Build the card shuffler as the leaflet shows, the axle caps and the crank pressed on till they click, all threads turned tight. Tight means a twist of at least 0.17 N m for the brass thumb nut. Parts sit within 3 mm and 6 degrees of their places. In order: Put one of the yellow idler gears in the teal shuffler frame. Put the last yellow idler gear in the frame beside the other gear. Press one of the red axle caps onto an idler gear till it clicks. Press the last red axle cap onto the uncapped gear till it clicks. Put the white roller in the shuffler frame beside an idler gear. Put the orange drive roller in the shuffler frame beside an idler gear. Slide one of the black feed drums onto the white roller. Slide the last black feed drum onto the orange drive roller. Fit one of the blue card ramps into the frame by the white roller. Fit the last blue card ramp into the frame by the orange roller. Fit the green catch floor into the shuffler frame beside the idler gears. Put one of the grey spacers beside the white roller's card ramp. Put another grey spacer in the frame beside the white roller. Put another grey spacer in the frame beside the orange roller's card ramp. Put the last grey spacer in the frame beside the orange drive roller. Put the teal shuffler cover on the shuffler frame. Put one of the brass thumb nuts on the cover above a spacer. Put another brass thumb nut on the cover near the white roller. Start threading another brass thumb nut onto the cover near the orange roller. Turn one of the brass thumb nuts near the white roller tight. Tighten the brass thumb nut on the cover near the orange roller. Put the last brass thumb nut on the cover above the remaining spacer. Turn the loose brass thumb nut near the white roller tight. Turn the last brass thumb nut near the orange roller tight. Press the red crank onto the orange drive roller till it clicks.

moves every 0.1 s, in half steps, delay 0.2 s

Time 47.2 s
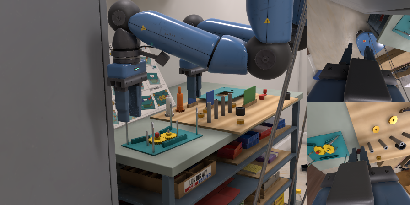C513 R524584607500600501570499571013e596531575 L478570502500600500553500585039e552532478

R434498417
R439508421
R453540440
R469570460
R486572480
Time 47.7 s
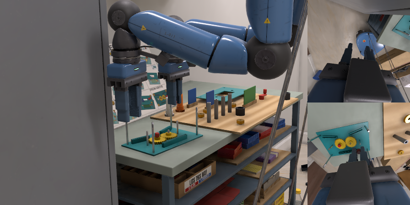C513 R507585585500600501570499571013e585529573 L478570502500600500553500585039e552532478

R495556493
R499532498
hold
hold
hold
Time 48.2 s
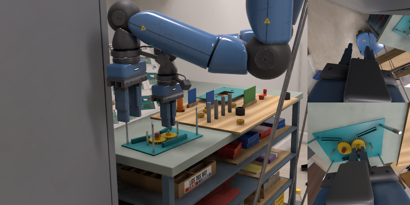C513 R504600581500600500570500571013e583529573 L478570502500600500553500585039e552532478

R502504499
R502510499
R502514499
R500514500
R500516500
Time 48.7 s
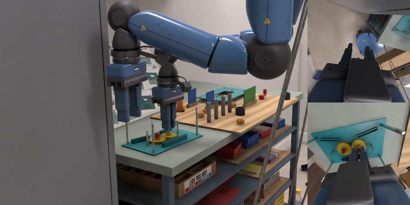C513 R504602581500600500570500571013e583529573 L478570502500600500553500585039e552532478

R500518500
R500518500
R500520500
hold
hold
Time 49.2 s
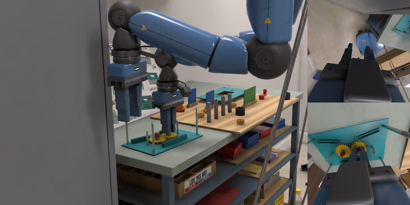C513 R504604581499600501570500571013e581528573 L479569502500600500553500585039e552532478

R502510499
R502500499
R502494499
R500490500
hold
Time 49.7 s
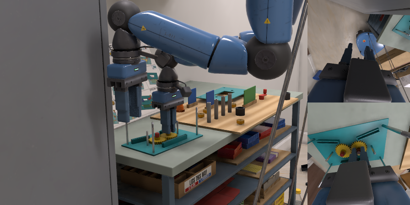C513 R504604581500600500570500571013e582529573 L478570502500600500553500585039e551532478

hold
hold
R500496500
hold
hold
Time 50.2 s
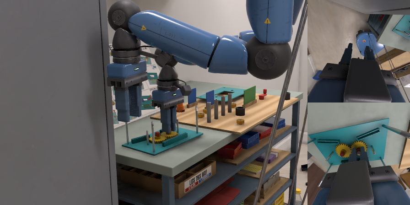C513 R504603581500600500570500571013e582529573 L478570502500600500553500585039e551532478

R500502500
R500506500
R500504500
hold
hold
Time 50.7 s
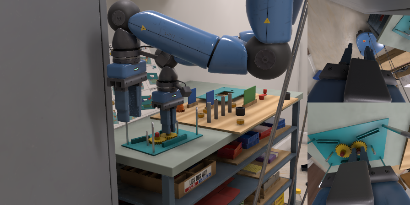C513 R504604581500600500570500571013e582529573 L478570502500600500553500585039e551532478

R502500499499500498523
hold
R502500499500500500500
hold
hold
hold
